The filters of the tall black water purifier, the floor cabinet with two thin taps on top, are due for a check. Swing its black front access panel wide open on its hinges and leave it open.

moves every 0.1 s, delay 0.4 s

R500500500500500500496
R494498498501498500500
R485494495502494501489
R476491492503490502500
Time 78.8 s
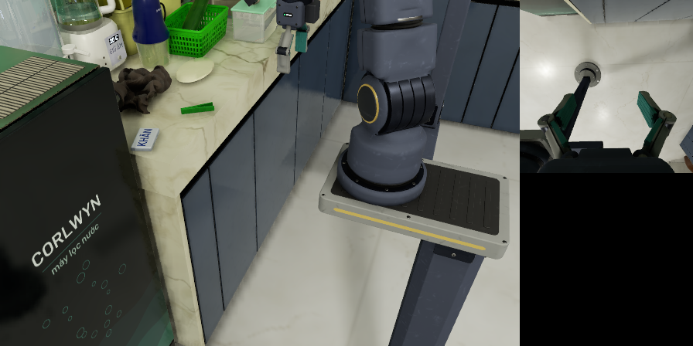C539 R518599470500600500537500593096e538498413

R468488489504487502485
R463487488505485502500
R460487488505483502489
R459487487506482503500
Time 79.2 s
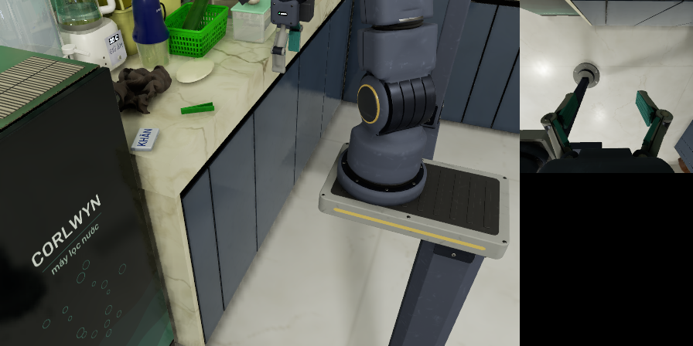C539 R513597468499600502531498595089e538497412

R460488487506483503487
R462489487505483502500
R462489488505482503487
R463491488506482503500
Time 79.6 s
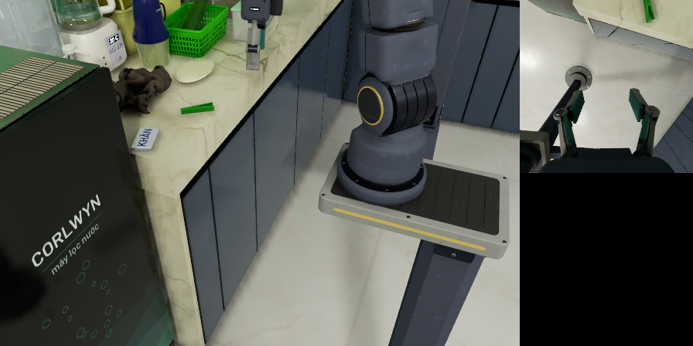C539 R497591463495599509508491599071e537496406

R464492488506483503492
R464493489505483503500
R465494489505482503500
R467495489506482503500
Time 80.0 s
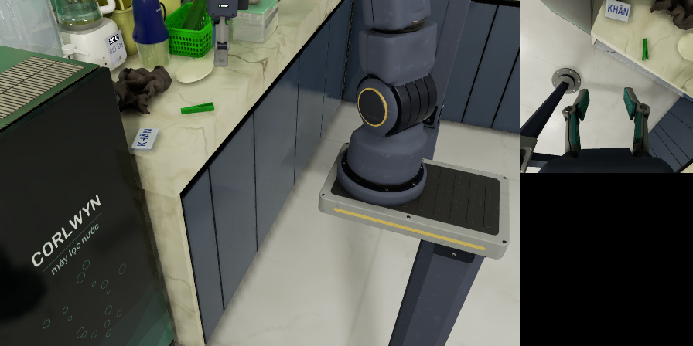C539 R480586457488598516481482597054e535495403

R468496489506483503500
R468497490506483503500
R469498490505483503500
R470499490505482503500
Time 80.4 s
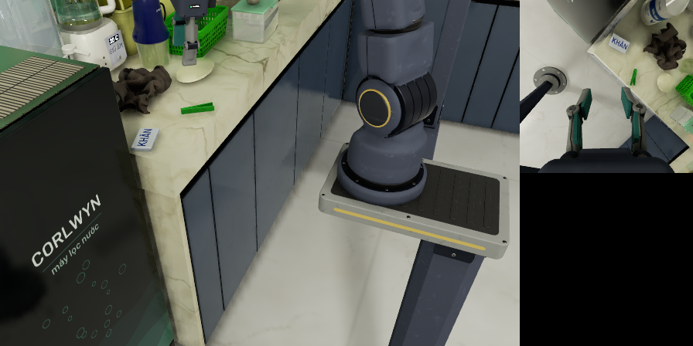C539 R464583451479596519457473586050e532496403

R471500490506482503500
R471501490506483503500
R473502491506483503500
R476502492505484503500
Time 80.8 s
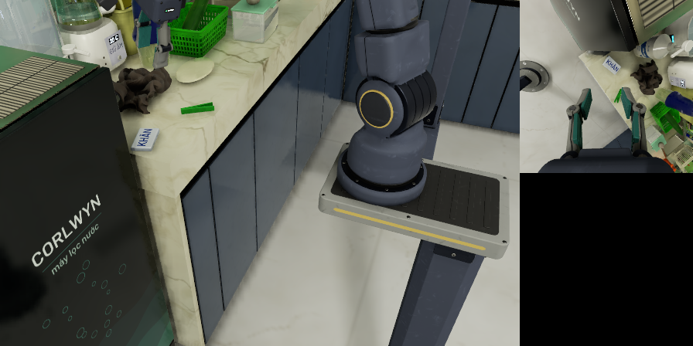C539 R450582447470593521437464569050e528497405

R480503493504486502500
R485503495503489502500
R489502497503493502500
R494501499502496501500
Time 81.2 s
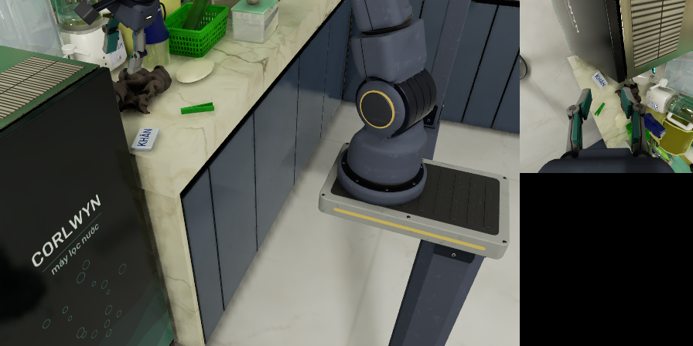C539 R437583442461590520423456547050e524499407

hold
hold
R500501499
R499507498
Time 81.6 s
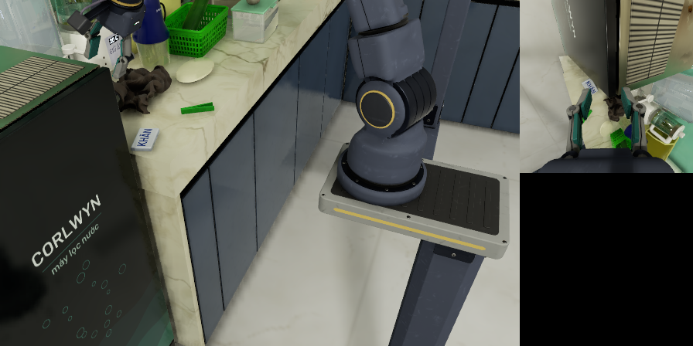C539 R431584440456588518418452533050e521501410

R499514497
R499516498
R500515500
R500513500
R500509500
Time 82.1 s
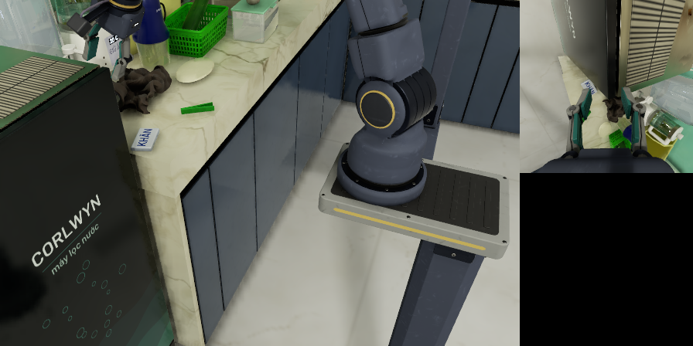C539 R431585440456588517418452532050e520501410

R501507500
R503508499499501499500
R507508497499502498500
R511508495499504498500
